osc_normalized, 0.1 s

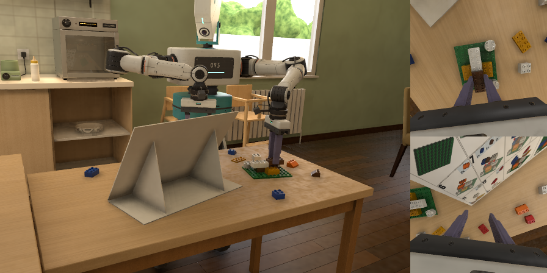R 413 -211 119, 0 0 -100, -50 -87 0, 62. L 532 69 53, 0 0 -100, -97 23 0, 30. Base. Camera 1562 -798 482, -85 46 -26, 46 88 4

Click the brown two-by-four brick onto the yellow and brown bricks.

[0.000, 0.000, 0.000, 0.000, 0.000, 0.000, 0.03, -0.001, -0.001, -0.018, 0.000, 0.000, 0.000, 1.00, 0.000, 0.000, 0.000]
